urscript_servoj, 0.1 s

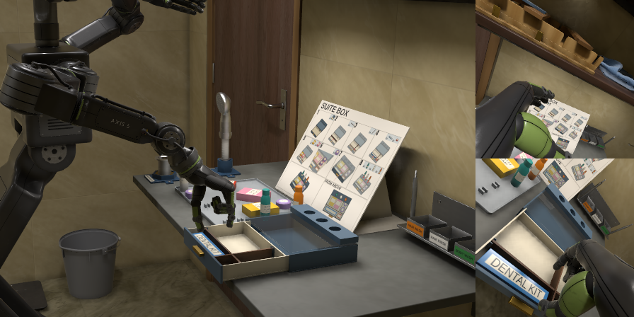R joints 74 124 -96 116 83 -31 -6, 250 -580 90, -1 -16 -99, 100 -4 -1, 34, tips 15 13 124, 15 80 125, 7 44 73, -10 40 62, -22 39 58. L joints 114 12 -56 114 58 -92 143, 368 -123 550, 29 -87 -39, -95 -31 -2, 96, tips 15 12 123, 21 -106 124, 4 -106 125, -13 -107 122, -28 -104 102. Torso joints 444. Camera -328 -1829 598, 44 86 -25, 89 -45 2
servoj([1.2924, 2.1729, -1.6837, 2.0171, 1.4562, -0.5413, -0.1088]) # right
rq_move(164) # right
set_thumb([0.015, 0.013, 0.124]) # right
set_index([0.015, 0.080, 0.125]) # right
set_middle([0.007, 0.044, 0.073]) # right
set_ring([-0.010, 0.040, 0.062]) # right
set_little([-0.022, 0.039, 0.058]) # right
servoj([1.9933, 0.2054, -0.9752, 1.9925, 1.0157, -1.6088, 2.4915]) # left
rq_move(0) # left
set_thumb([0.015, 0.012, 0.123]) # left
set_index([0.021, -0.106, 0.124]) # left
set_middle([0.004, -0.106, 0.125]) # left
set_ring([-0.013, -0.107, 0.122]) # left
set_little([-0.028, -0.104, 0.102]) # left
set_torso([0.444])

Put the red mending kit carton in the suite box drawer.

servoj([1.3134, 2.1465, -1.6260, 2.1017, 1.4162, -0.6179, -0.0589]) # right
rq_move(167) # right
set_thumb([0.015, 0.014, 0.124]) # right
set_middle([0.007, 0.044, 0.074]) # right
set_ring([-0.010, 0.040, 0.064]) # right
set_little([-0.022, 0.040, 0.058]) # right
servoj([1.9911, 0.2059, -0.9769, 1.9951, 1.0136, -1.6083, 2.4931]) # left
set_torso([0.445])
